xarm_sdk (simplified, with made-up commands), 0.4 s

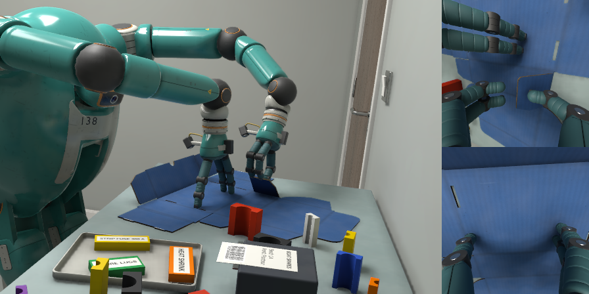R 487 -2 16, 8 1 -100, 2 100 1, 126, tips 0 -75 145, 12 75 146, -12 71 148. L 563 81 46, 0 -42 -91, 2 91 -42, 32, tips 0 27 128, 12 -22 129, -12 -22 129. Base. Camera 1015 -1119 393, -41 89 -21, 89 44 9
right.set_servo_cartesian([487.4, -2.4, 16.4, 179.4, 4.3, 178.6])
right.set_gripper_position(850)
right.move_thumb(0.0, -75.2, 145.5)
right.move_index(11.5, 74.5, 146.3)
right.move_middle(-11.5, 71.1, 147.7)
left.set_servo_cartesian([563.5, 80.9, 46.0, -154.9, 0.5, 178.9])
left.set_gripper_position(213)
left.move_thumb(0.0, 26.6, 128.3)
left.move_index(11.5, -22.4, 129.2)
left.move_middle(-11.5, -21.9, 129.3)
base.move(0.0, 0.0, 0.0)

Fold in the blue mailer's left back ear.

right.set_servo_cartesian([486.1, -4.8, 3.4, 179.6, 3.7, 178.6])
right.set_gripper_position(782)
right.move_thumb(0.0, -70.8, 147.3)
right.move_index(11.5, 70.4, 148.3)
right.move_middle(-11.5, 74.1, 146.7)
left.set_servo_cartesian([564.4, 69.5, 35.6, -154.4, 0.4, 178.9])
left.set_gripper_position(188)
left.move_thumb(0.0, 23.7, 129.3)
left.move_index(11.5, -22.6, 130.3)
left.move_middle(-11.5, -23.1, 130.6)
base.move(-0.1, 0.2, 0.0)
